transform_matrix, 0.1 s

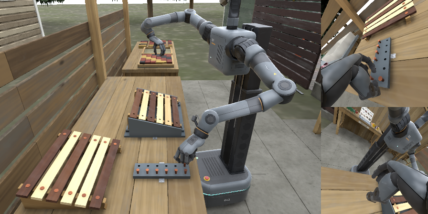R 418 -419 291, 0 1 -100, -77 64 1, 43, tips 17 17 124, 26 77 125, 6 76 125, -15 77 121. L 462 540 42, 0 0 -100, -91 -41 0, 10, tips 17 -28 108, 26 -65 109, 6 -43 75, -13 -40 66. Base. Camera 692 1239 702, -15 -87 -47, -99 17 -1
right matrix: -0.637 -0.771 -0.002 0.418 -0.771 0.637 0.007 -0.419 -0.005 0.006 -1.000 0.291; gripper: 0.043; thumb: 0.017 0.017 0.124; index: 0.026 0.077 0.125; middle: 0.006 0.076 0.125; ring: -0.015 0.077 0.121
left matrix: 0.414 -0.910 0.002 0.462 -0.910 -0.414 -0.002 0.540 0.002 -0.001 -1.000 0.042; gripper: 0.010; thumb: 0.017 -0.028 0.108; index: 0.026 -0.065 0.109; middle: 0.006 -0.043 0.075; ring: -0.013 -0.040 0.066
base: 0.000 0.000 0.000

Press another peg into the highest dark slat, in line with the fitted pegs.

right matrix: -0.637 -0.771 -0.002 0.418 -0.771 0.637 0.008 -0.419 -0.005 0.006 -1.000 0.291; ring: -0.015 0.076 0.121
left matrix: 0.414 -0.910 0.002 0.463 -0.910 -0.414 -0.002 0.537 0.003 0.000 -1.000 0.029; thumb: 0.017 -0.028 0.107
